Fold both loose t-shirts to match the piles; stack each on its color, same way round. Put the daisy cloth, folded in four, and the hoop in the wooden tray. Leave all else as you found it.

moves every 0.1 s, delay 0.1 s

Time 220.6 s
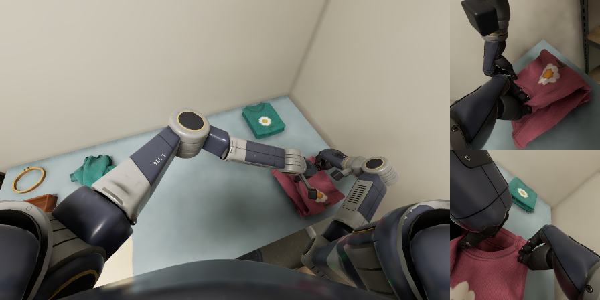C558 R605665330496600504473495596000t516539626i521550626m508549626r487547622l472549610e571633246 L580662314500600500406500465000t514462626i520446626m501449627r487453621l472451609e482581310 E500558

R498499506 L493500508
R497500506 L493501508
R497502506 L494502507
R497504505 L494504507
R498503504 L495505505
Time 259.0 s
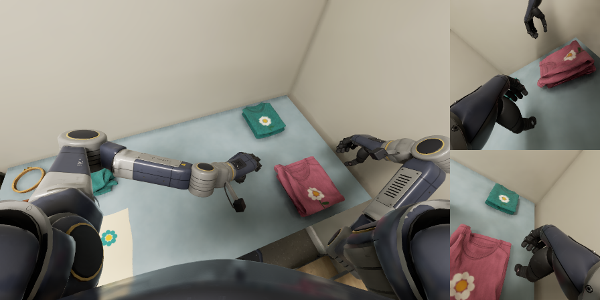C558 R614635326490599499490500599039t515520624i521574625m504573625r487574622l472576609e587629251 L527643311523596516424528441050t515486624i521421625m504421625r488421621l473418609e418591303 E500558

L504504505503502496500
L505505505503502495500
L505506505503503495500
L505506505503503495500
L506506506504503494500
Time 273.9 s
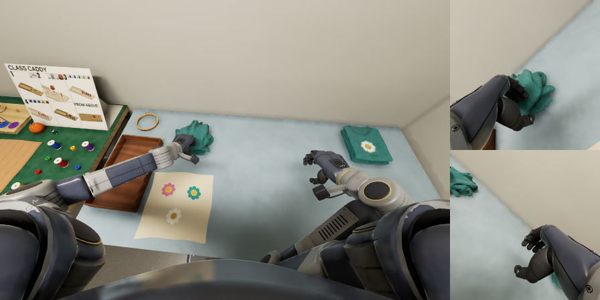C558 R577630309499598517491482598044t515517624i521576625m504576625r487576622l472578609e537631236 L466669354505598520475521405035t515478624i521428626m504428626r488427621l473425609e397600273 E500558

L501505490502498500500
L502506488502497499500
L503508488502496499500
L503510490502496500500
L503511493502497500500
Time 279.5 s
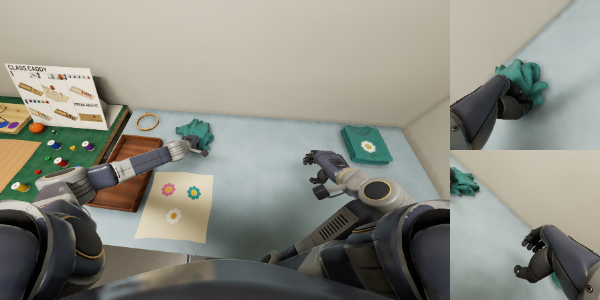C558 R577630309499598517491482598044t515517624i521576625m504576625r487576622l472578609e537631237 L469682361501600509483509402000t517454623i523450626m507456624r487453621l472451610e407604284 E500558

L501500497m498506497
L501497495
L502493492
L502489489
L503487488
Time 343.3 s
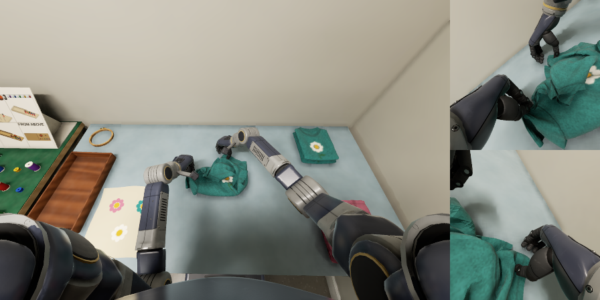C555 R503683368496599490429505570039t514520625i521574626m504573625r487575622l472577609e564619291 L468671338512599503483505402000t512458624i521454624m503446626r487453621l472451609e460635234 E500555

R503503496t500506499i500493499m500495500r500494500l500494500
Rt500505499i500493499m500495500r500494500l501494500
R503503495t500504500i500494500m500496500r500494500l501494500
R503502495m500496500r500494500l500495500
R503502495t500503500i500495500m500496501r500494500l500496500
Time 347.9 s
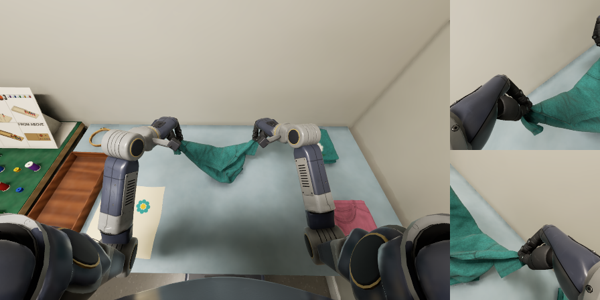C555 R537636358482597517464478590000t514543624i521549625m505552626r488547622l473548609e574632262 L463621346515596525483528405000t512458624i521454624m503446626r487453621l472451609e433632254 E500555

Rt503516494i499490496m499494497 L500500499
hold
hold
hold
L500499499
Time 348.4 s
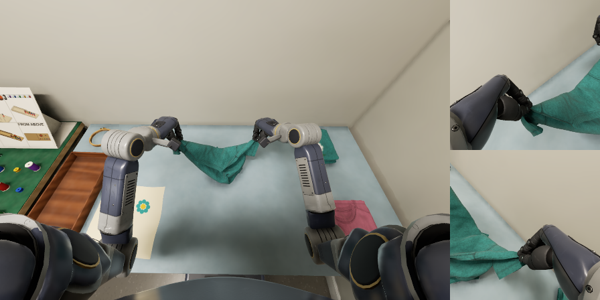C555 R537636358482597516463478590000t514542625i522549625m503552626r488547622l473548609e574632262 L463621346515596525483528405000t512458624i521454624m503446626r487453621l472451609e434632254 E500555

hold
hold
hold
hold
hold
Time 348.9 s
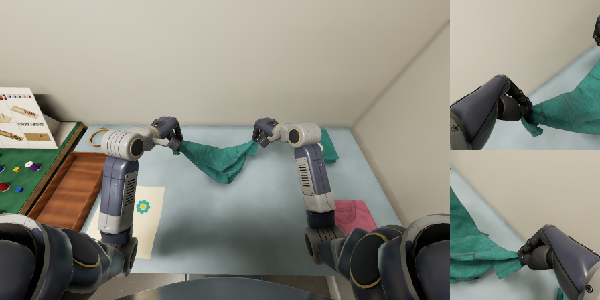C555 R537636358482597516463478590000t514542625i522549625m503552626r488547622l473548609e574632262 L463621346515596525483528405000t512458624i521454624m503446626r487453621l472451609e433632254 E500555

hold
hold
hold
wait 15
R503494498501501500500 L500494500501500500500
R506488498502502500500 L501489501
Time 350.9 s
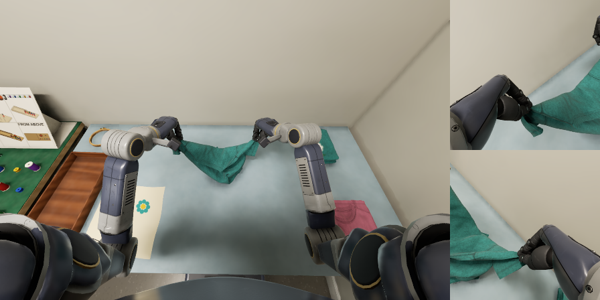C555 R537636358482597516463478590000t514542625i522549625m503552626r488547622l473548609e574632262 L463621346515596525483528405000t511458624i521454624m503446626r487453621l472451609e433632254 E500555

R508482498503503501500 L501483501502500499500
R510478497504503502500 L501478502503500499500
R513472496504503502500 L501472503504500499500
R514467496505504501500 L501468504505500499500
R514465497505505501500 L501466504505500499500e481485525
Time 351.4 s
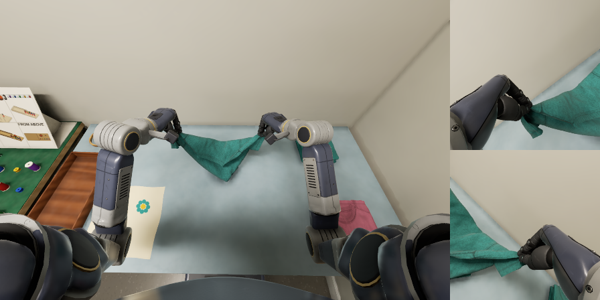C555 R542626357481596523468472591000t514542625i522549625m503552626r488547622l473548609e575631263 L464611348516594530484532407000t511458624i521454624m503446626r487453621l472451609e428629262 E500555

R513465497505505502500 L502466504505500499500
R513465497505505502500 L502466504505501499500
R512465497505504502500 L502466504505500499500
R511464498506503502500 L501466504505500499500
R510464498506502501500 L501467504505500499500
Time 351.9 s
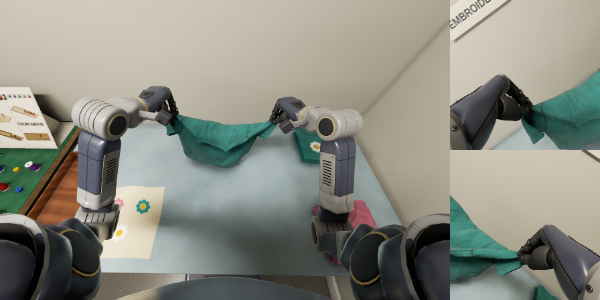C555 R549607356481592534477463590000t514542625i522549625m503552626r488547622l473548609e579629268 L464593351517591538484541410000t511458624i521454624m504446626r487453621l472451609e420620275 E500555

R510464498506502501500 L501467504506500499500
R509464498507502501500e514488514 L502466503506500499500
R509464498507502501500 L501466503505500499500
R509465497506502502500 L501467503505500499500e493478518
R507468497505502502500 L501471503505500499500e494481515
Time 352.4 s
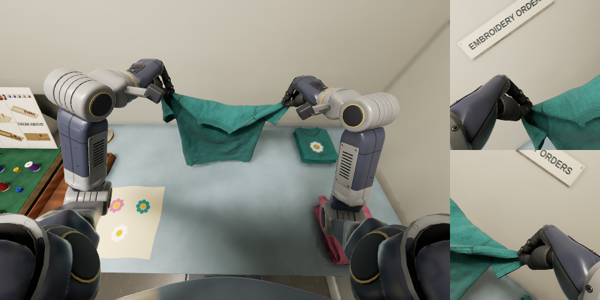C555 R554587356480587545482451585000t514542625i522549625m503552626r488547622l473548609e586622276 L465575354519586547485550415000t511458624i521454624m504446626r487453621l472451609e416610287 E500555

R505473498505502501500 L501476502505500500500e496485512
R503480499504501500500 L501482501503500499500
R502485499503501500500 L500486500502500499500
R501491498 L500492499
L500497499501500500500
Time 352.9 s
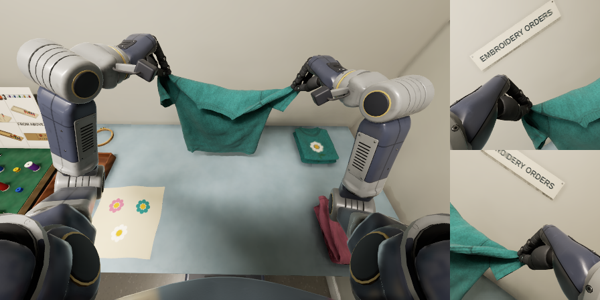C555 R557574356480583552485445582000t514542625i522549625m503552626r488547622l473548609e590617283 L466563356520583552486555418000t511458624i521454624m504446626r487453621l472451609e414601293 E500555

hold
R500500499
hold
hold
hold
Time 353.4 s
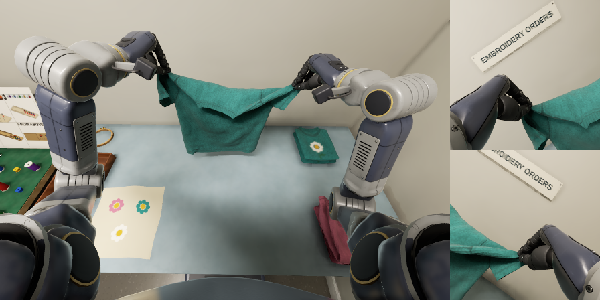C555 R557573356480583553485444582000t514542625i522549625m503552626r488547622l473548609e590616283 L466562356520582553486556418000t511458624i521454624m504446626r487453621l472451609e414601293 E500555

hold
hold
hold
hold
hold
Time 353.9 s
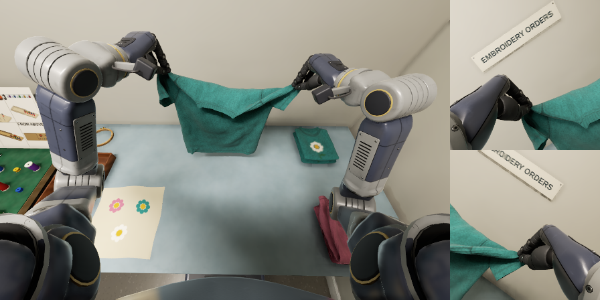C555 R557573356480583553485444582000t514542625i522549625m503552626r488547622l473548609e590616283 L466562356520582553486556418000t511458624i521454624m504446626r487453621l472451609e414601293 E500555

hold
hold
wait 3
Le513508503
Le524513506
Le527512507
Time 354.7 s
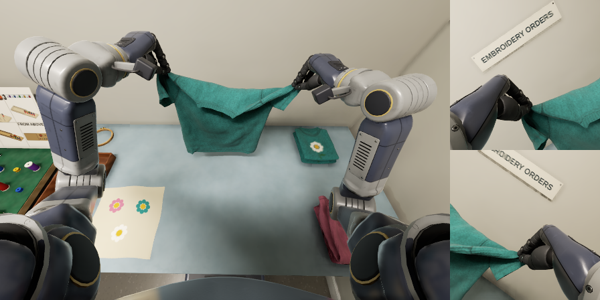C555 R557573356480583553485444582000t514542625i522549625m503552626r488547622l473548609e590616283 L465562356520582553486556418000t511458624i521454624m504446626r487453621l472451609e416603294 E500555

Le526510507
R501499502 L500500502
R502499506501500501500 L501500506501500500500
R503499510 L501500510
R503499512502500500500 L502500513502500500500
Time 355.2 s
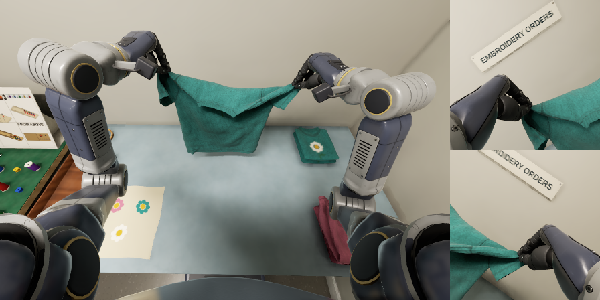C555 R557573358480582553486444581000t514542625i522549625m503552626r488547622l473548609e590616283 L466562358520582553486556419000t511458624i521454624m504446626r487453621l472451609e426607296 E500555

R504499515503500500500 L503501515
R505500517 L504502517502500500500
R506499518502500501500 L504503519503500499500
R506499520503500501500 L504504521504500499500
R506499522504500500500t503520492i498489496m501493497 L504505522504500499500
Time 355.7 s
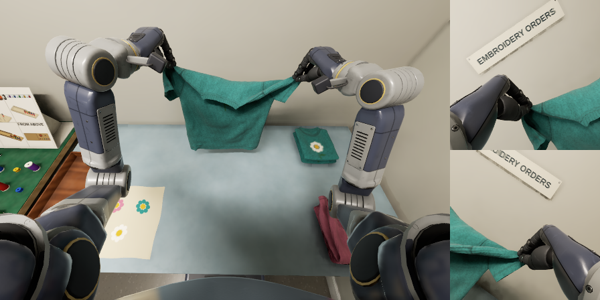C555 R560573367479580556486441580000t514542625i522549625m503552626r488547622l473548609e589616284 L468563367520580556486559420000t511458624i521454624m504446626r487453621l472451609e428608296 E500555

R506499523504500500500t504523490i497488494m501492496 L504507524504500499500t505482494i499507497
R507500525504501501500t504526488i497486494m501491496 L505508526504500499500t505483494i499506497
R508501527503501501500t505529486i499483492m502490495 L506510528503500500500t505482494i499507497
R508506529503500500500t506526488i501485493m502491495 L506514531503500500500t506479491i499509496m501508496
R509512532503500500500t506529486i499484492m502490495 L506518533503500499500t506475489i499510495m501509495
